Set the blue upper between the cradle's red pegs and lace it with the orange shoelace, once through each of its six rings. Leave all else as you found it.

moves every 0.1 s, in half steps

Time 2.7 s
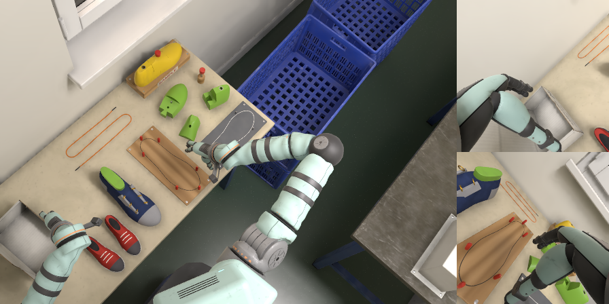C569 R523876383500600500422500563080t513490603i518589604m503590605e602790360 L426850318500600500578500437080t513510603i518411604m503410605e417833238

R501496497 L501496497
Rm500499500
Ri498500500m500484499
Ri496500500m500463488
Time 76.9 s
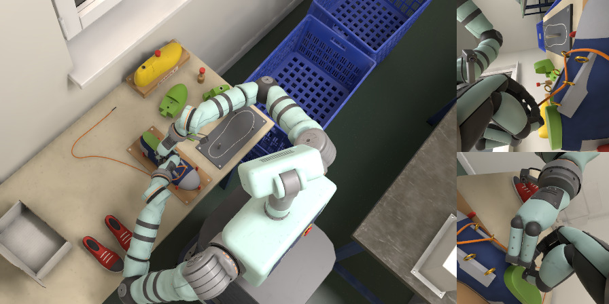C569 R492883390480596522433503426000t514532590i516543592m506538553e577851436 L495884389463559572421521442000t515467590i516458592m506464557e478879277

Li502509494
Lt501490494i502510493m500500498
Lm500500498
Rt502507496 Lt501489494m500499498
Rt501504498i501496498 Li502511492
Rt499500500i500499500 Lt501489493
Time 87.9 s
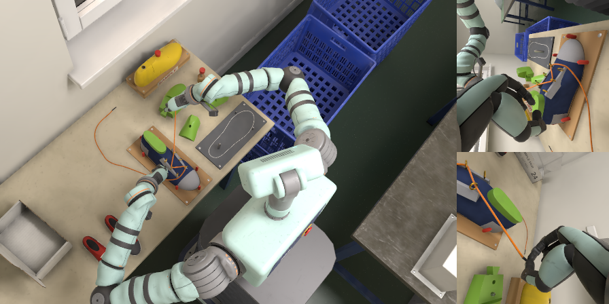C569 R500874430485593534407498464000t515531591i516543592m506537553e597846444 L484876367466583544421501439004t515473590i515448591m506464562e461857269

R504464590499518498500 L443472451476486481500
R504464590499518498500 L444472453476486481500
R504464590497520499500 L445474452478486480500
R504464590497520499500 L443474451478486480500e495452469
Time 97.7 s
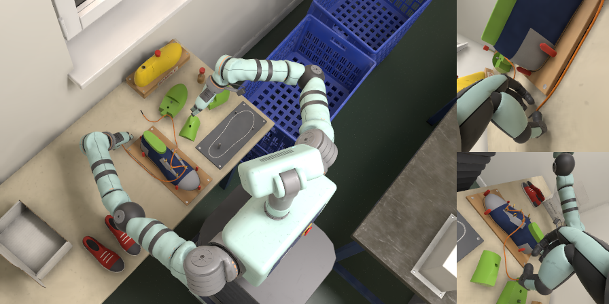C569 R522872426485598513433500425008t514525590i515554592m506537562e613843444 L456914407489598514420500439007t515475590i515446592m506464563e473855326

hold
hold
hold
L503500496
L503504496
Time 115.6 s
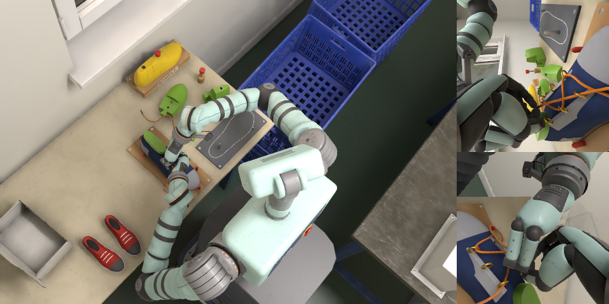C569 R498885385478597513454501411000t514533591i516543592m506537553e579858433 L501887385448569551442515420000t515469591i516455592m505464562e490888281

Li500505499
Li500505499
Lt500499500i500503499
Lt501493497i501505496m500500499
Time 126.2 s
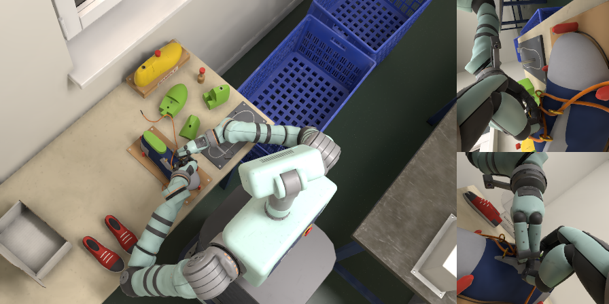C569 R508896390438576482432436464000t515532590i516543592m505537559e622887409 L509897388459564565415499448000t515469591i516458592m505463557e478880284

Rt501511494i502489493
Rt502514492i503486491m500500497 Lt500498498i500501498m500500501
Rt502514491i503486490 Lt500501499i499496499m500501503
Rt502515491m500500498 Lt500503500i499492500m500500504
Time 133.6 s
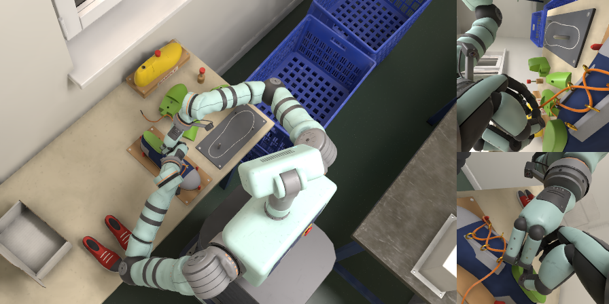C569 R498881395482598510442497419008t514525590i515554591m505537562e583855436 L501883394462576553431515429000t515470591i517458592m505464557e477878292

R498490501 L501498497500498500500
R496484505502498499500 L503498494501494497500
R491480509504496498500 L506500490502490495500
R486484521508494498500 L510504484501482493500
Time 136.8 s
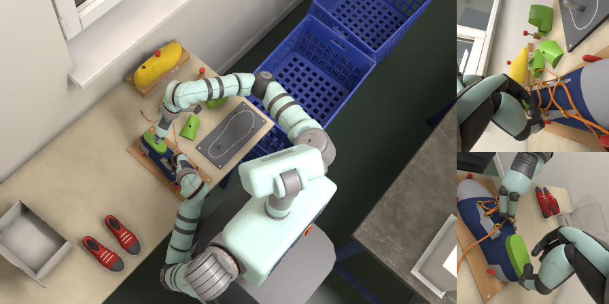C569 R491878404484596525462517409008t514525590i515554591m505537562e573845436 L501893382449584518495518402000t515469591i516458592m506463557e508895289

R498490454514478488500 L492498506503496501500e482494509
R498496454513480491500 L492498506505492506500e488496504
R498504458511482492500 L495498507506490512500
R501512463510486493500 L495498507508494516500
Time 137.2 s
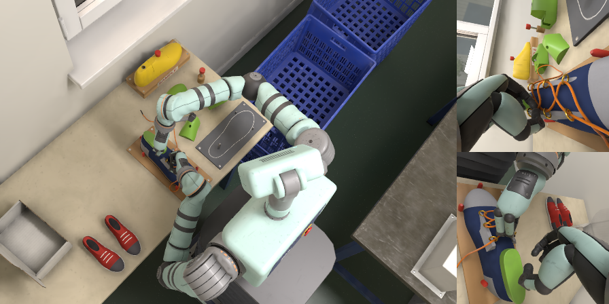C569 R490878396487594532476528407008t514525590i515554591m505537562e564841433 L499893384444581517499521402000t515469591i516458592m506463557e506894291

R501516468508490494500 L495500507507500517500e493500495
R499516469506490495500 L495500507503504519500e492498497
R500514470506490495500 L495498507500506518500
R501508479 L496496505500504513500
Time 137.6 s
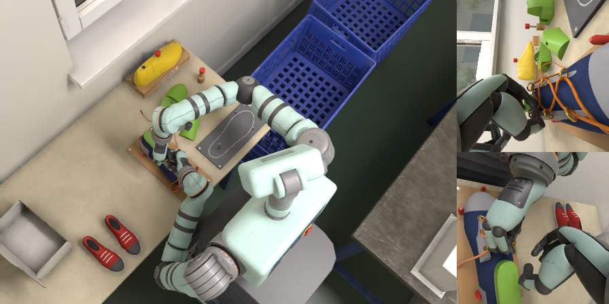C569 R490882389489593536485534407008t514525590i515554591m505537562e559841429 L498893386434572521494523403000t515469591i516458592m506463557e503894290

R501504488502496499500 L496496502498500510500
L500498500498500505500
hold
L502496499
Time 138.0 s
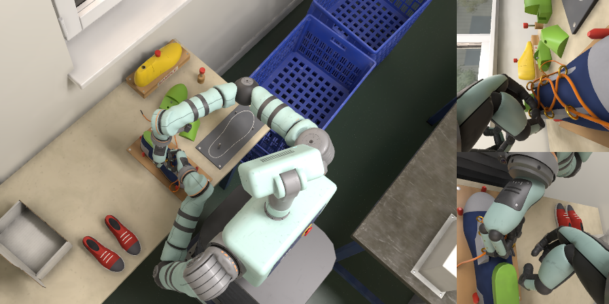C569 R490883388488592536487535407008t514525590i515554591m505537562e558841428 L497893386431569521493522403000t515469591i516458592m506463557e503893290

hold
R502496499500502500500
R502498499504508498500
R502500499505516497500
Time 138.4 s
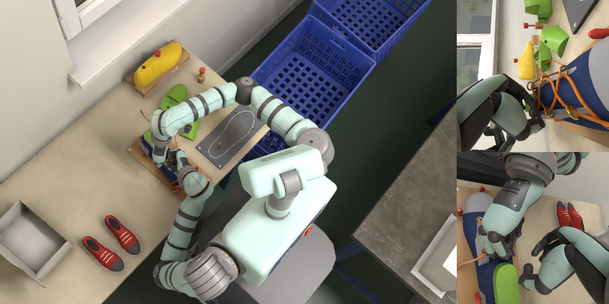C569 R490883388491592538483536408008t514525590i515554591m505537562e558841428 L497893386431569521493522403000t515469591i516458592m506463557e503893290

R500502500506524495500e490498494
R498504501510528493500
R498504501510528493500
R498502501511528494500
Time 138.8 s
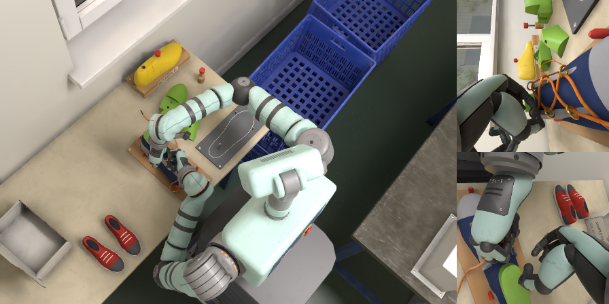C569 R490884388504589545467544416008t514525590i515554591m505537562e555839427 L497893386431569521493522403000t515469591i516458592m506463557e503894291

R500502500509524495500
R500500500506518495500
R502498499504512498500
hold
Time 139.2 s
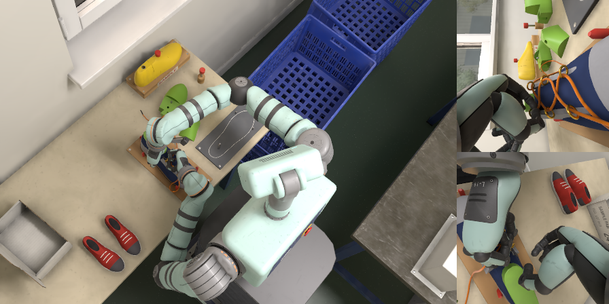C569 R490885389512587547458548423008t514525590i515554591m505537562e553836426 L497893386431569521493522403000t515469591i516458592m506463557e503894291

R502498499500500500500
hold
R502496499
hold
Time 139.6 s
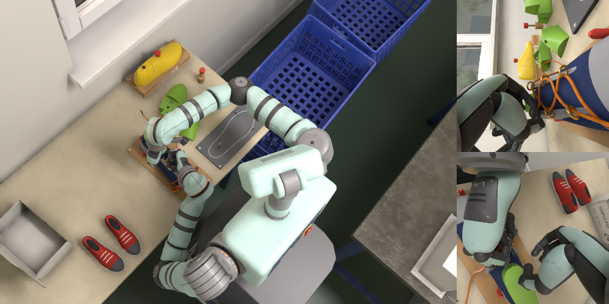C569 R490885389512587547458548423008t514525590i515554591m505537562e553836426 L497893386431569521493522403000t515469591i516458592m506463557e503894291

hold
R502496499495498503500 L501498497504500503500
R504494500488496506500 L501498497507502505500
R507492501479494511500 L503496496508506507500
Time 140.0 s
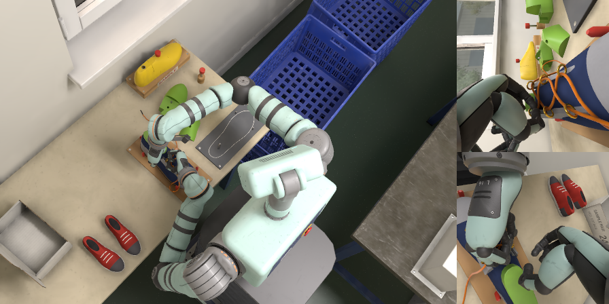C569 R490884389510589544459543420008t514525590i515554591m505537562e555838427 L497893386430567523492524403000t515469591i516458592m506463557e502893289

R506492503473492514500 L503496496511508508500
R507492505472490515500 L503498496513506507500
R508492503472490515500 L501498497513506507500
R508492503472492515500 L503498496513508507500
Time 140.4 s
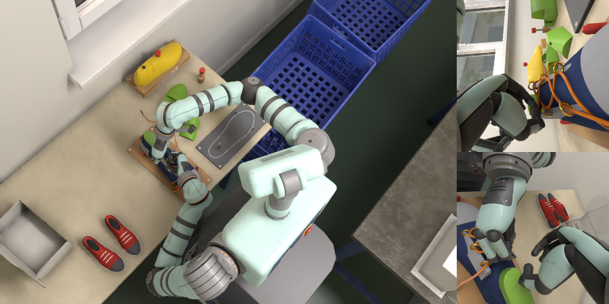C569 R491883389495598521461518409008t514525590i515554591m505537562e564845431 L497892386427560534484533407000t515469591i516458592m506463557e498892285

R506492503472492515500 L503496496514508509500
R506492503472490515500 L503496496512506510500
R506492503473492514500 L500498496511506508500
R505494504479494511500 L501498497510506506500
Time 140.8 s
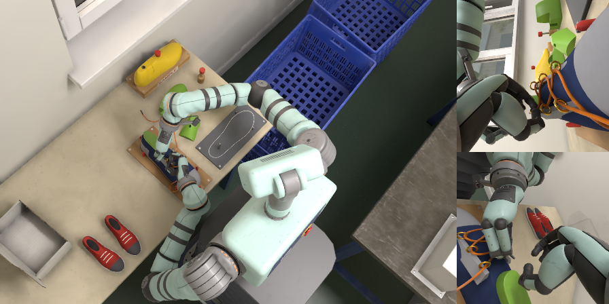C569 R492882389484599500467494406008t514525590i515554591m505537562e571853432 L497892386426552542477540411000t515469591i516458592m506463557e494891281

R504496503484494508500 L503498496507506505500
R502496499491498505500
hold
hold
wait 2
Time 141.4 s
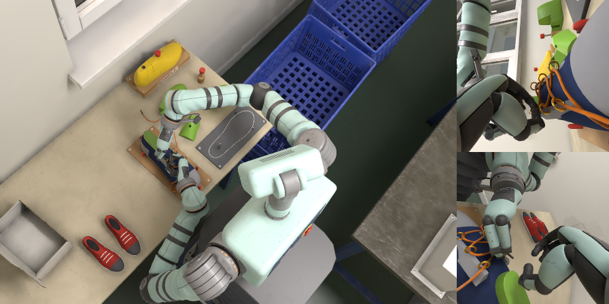C569 R492882389481598494468488406008t514525590i515554591m505537562e574855432 L497892385426550545475542413000t515469591i516458592m506463557e493890279

R507502496498500505500
R511508492496500513500
R516514487491502521500
R519518485491502525500
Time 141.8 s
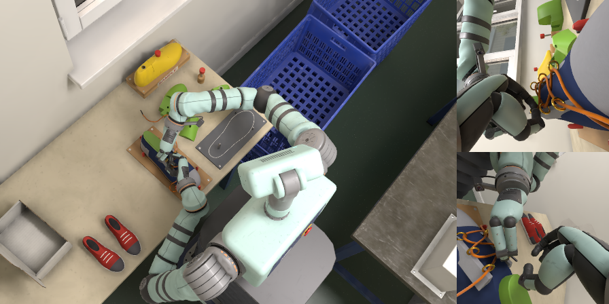C569 R493884388472596490469481407008t514525590i515554591m505537562e579861431 L497892385426550545475542413000t515469591i516458592m506463557e493890279

R517518489491502523500
R510518493495502516500
R502516495497500508500
R498514496
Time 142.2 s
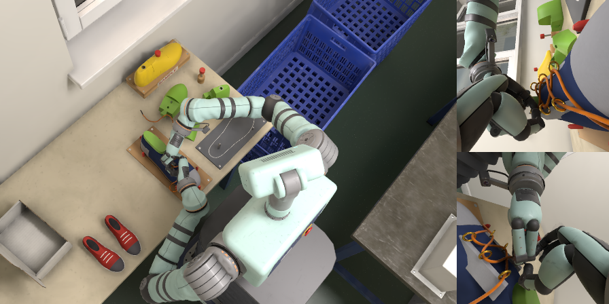C569 R495888386461591487471474408008t514525590i515554591m505537562e586869428 L497892385426550545475542413000t515469591i516458592m506463557e493890279

R497510499
R499506498
R501502497
Re499506494
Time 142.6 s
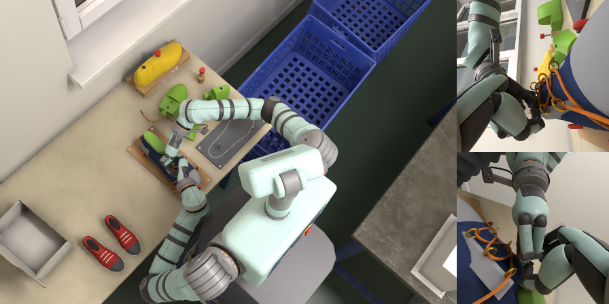C569 R495890386460591486471474408008t514525590i515554591m505537562e586870427 L497892385426550545475542413000t515469591i516458592m506463557e493890279

hold
hold
Rt500502500i500498500
Rt500504500i500495500
hold
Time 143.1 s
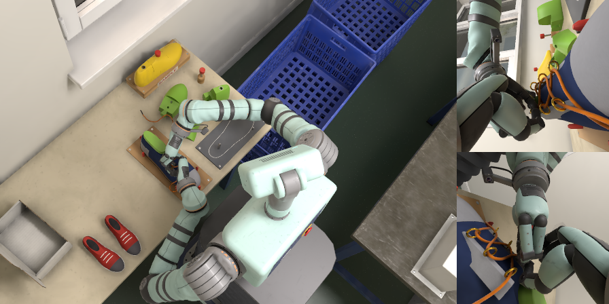C569 R495890386460591486471474408004t514527590i515551591m505537562e586871426 L497892385426550545475542413000t515469591i516458592m506463557e493890279

Ri500495500
Ri500495500
Rt500502500i500495500
Rt500503500i501495500
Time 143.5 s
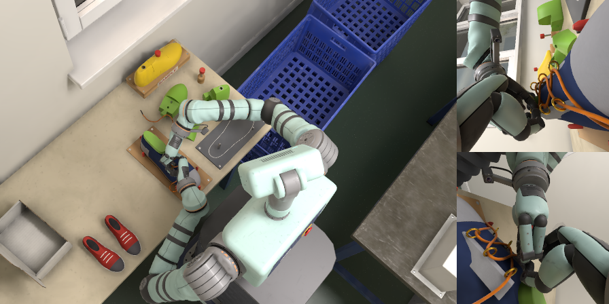C569 R495890386460591486471474408000t515530590i516546592m505537562e586871426 L497892385426550545475542413000t515469591i516458592m506463557e493890279

Rt500504500i501496500
Rt500504500
Rt500499500i500499500
Rt500502498i500496497
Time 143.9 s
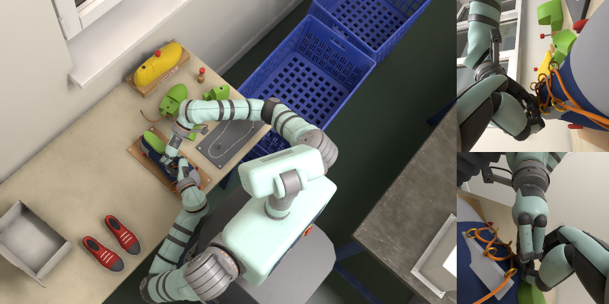C569 R495890386460591486471474408000t515532591i516544593m505537562e586871426 L497892385426550545475542413000t515469591i516458592m506463557e493890279

Rt501506496i501492495m500500497
Rt501509495i502491494 Lt501495498
Lt501494497
Ri501490494m500500497 Lt501495498
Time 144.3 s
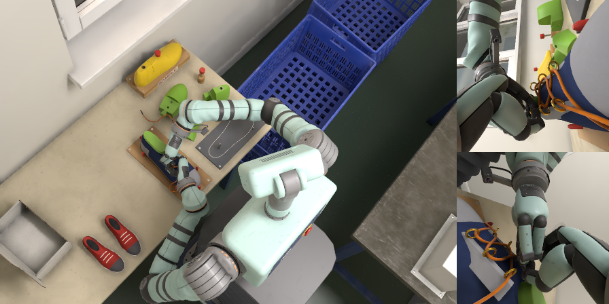C569 R495890386460591486471474408000t514532590i516544592m505537559e586871426 L497892386426550545475542413000t515469591i516458592m506463557e493890279

hold
Rm500500497
Li501505497m500500501
Rm500500498
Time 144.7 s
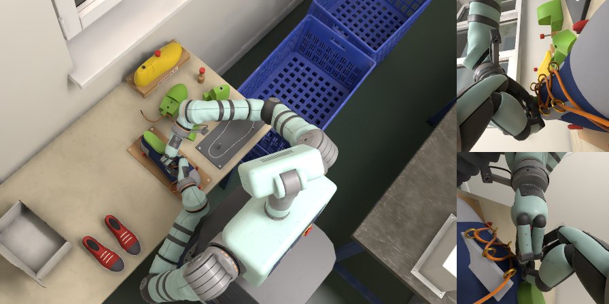C569 R494890386460591486471473408000t515533590i517544592m506537556e586871426 L497892386426550545475542413000t515469591i516458592m506463557e493890279

hold
Rm500500498 Lm500500501
Rt501509495i501489493
Rt502514492i502485489m500501498 Lt501497498i501503498m500500501
Rt502514491 Lt500500499i499497499m500500502
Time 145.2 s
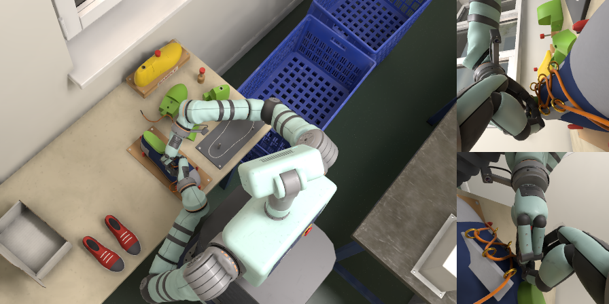C569 R495890386460591486471474408000t514532591i516544592m506537553e586871426 L497892386426550545475542413000t515469591i516458592m506463558e493890279

Rt503515490i503485488 Lt500503500i499492500
L502498499t500504500i499491500m500500504
Ri503485489 Li499493500m500500502
Li499497500
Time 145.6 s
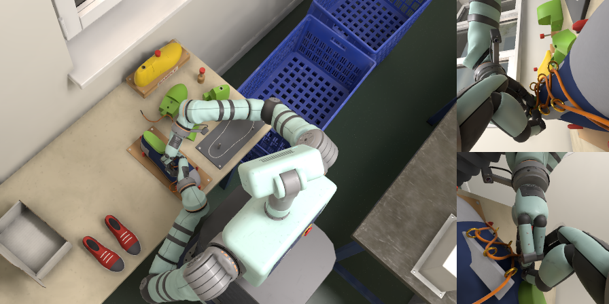C569 R495890386461591486471474408000t515532590i516543592m506538553e586871426 L497892386426550545475542413003t515472591i515449592m506463562e493890279

Lm500500501
hold
L501496497
L501494497
R500496500 L504492495i500501500
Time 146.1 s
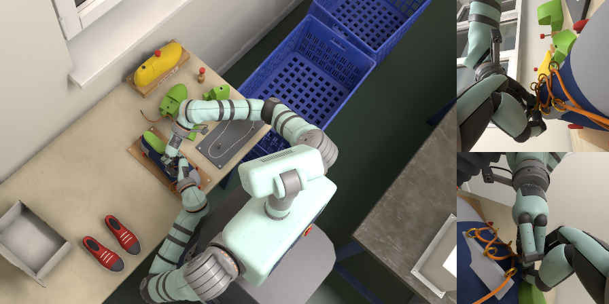C569 R495890386460591486471474408000t515532590i516543592m506538553e586871426 L497892385426550545475542413005t515473591i515448592m506463563e493890279

R498496501 L510488493
R494492501503500501500 L515482490
R492490502 L517478489
R490484503502500499500 L514476488
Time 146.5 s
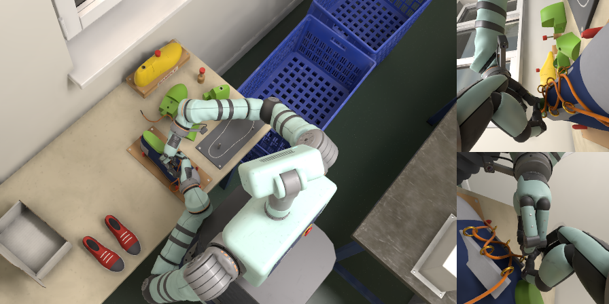C569 R494890386460591487471474408000t515532591i516543592m506538553e585870426 L499889384426550545475542413004t515473591i515449592m506463563e495891279

R488476502502500499500 L512474489
R483474498 L510480493
R478474493504498498500 L506488495
R472476485506498499500
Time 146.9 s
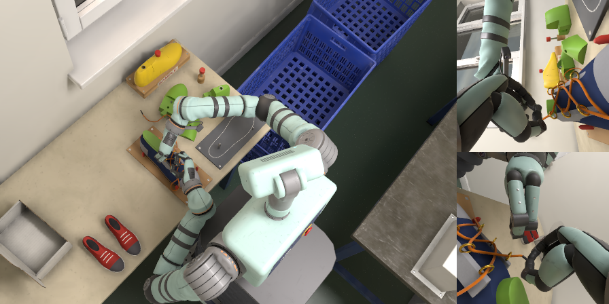C569 R490886386461591488471476407000t515532591i516543592m506538553e579866427 L502885382426550545475542413004t515473591i515449592m506463563e496891279

R464478478506498499500
R458482475508496498500
R454484472510496497500
R452484473510496497500 L502496499
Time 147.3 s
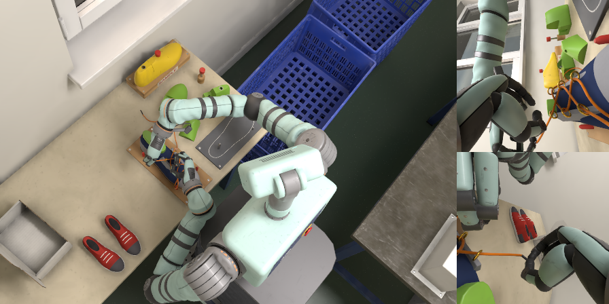C569 R480881381463593493474483405000t515532591i516543592m506538553e568861425 L502885382426550545475542413004t515473591i515449592m506463563e496891279

R454484472510496497500
R462484475508496498500
R473488483506498499500
R486492491
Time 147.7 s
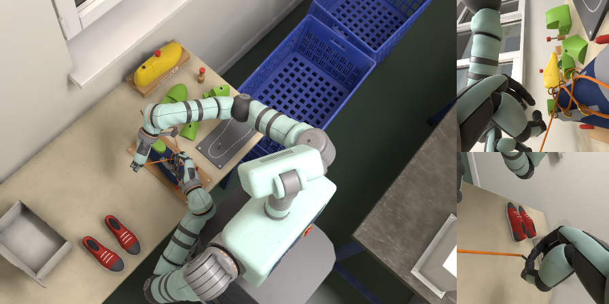C569 R472879377466594497476488404000t515532591i516543592m506538553e557855420 L502885382426550545475542413004t515473591i515449592m506463563e496891279

hold
R502496499
hold
hold
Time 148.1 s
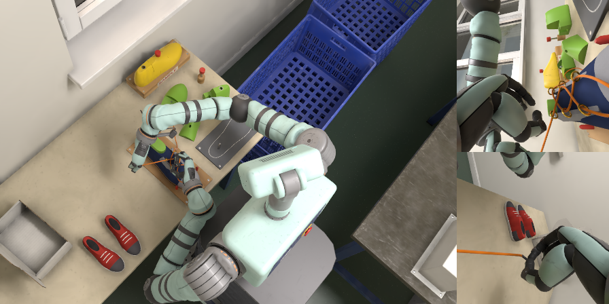C569 R470879376465594498476489404000t515532591i516543592m506538553e556855419 L502885382426550545475542413004t515473591i515449592m506463563e496891279

R488492495503498501500
R471486488506496499500
R450480478510496497500
R432474473512496496500
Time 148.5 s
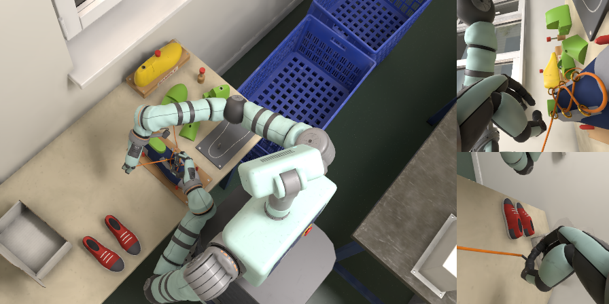C569 R464877374466594501478493403000t515532591i516543592m506538553e549849415 L502885382426550545475542413004t515473591i515449592m506463563e496891279

R437478474511496494500
R454484481509498495500
R479500491503508492500
R503516501494518485500
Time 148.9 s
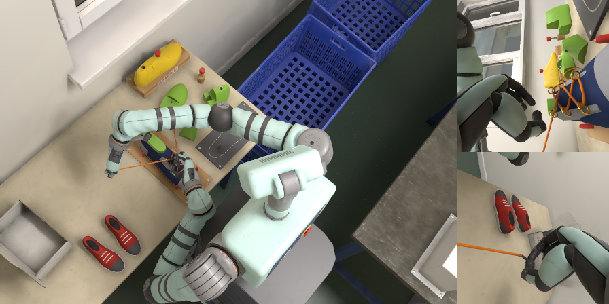C569 R453875370472596506478500403000t515532591i516543592m506538553e539840404 L502885382426550545475542413004t515473591i515449592m506463563e496891279

R514526506493524481500
R516530505492526480500
R514532506491526478500
R514534506492526477500
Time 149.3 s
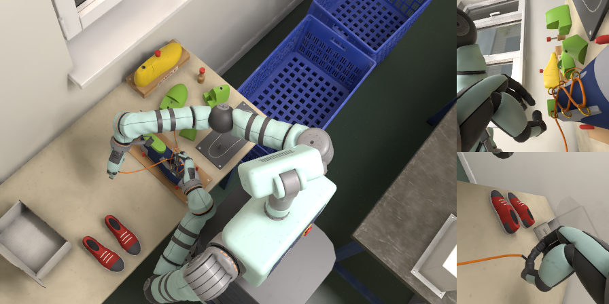C569 R456882371489599503459498409000t515532591i516543592m506538553e539842404 L502885382426550545475542413004t515473591i515449592m506463563e496891279

R513540504494522480500
R510548502495514487500
R507558501497506495500t501515490i503486488
R504564500
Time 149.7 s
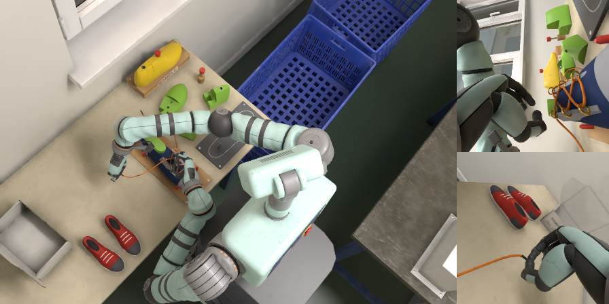C569 R458894372500600500449500414000t515532591i516543592m506538553e540847401 L502885382426550545475542413004t515473591i515449592m506463563e496891279

R504566500e496516475
R504564498e493506474
R502552499e491500473
R503538501e490498476
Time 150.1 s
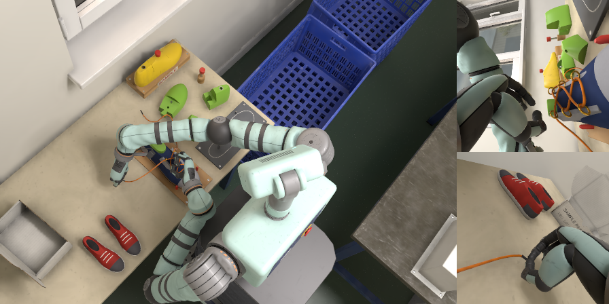C569 R458908372500600500449500414000t515532591i516543592m506538553e539849395 L502885382426550545475542413004t515473591i515449592m506463563e496891279

R503520501
hold
hold
hold
hold
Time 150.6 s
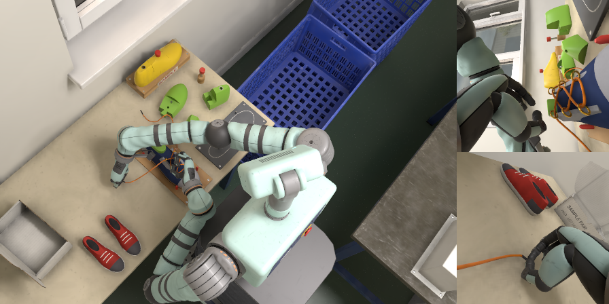C569 R458911372500600500449500414000t515532591i516543592m506538553e538849393 L502885382426550545475542413004t515473591i515449592m506463563e496891279

hold
R506494499
hold
hold
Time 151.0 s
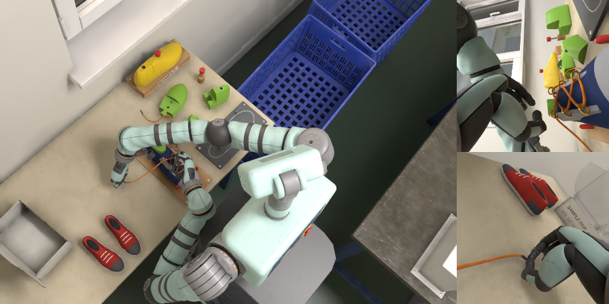C569 R458911372500600500449500414000t515532591i516543592m506538553e538849394 L502885382426550545475542413004t515473591i515449592m506463563e496891279

hold
hold
Rt501508495i502491494 Lt500502500i500497500
Rt500501500i500499500
Rt500499500i500501500
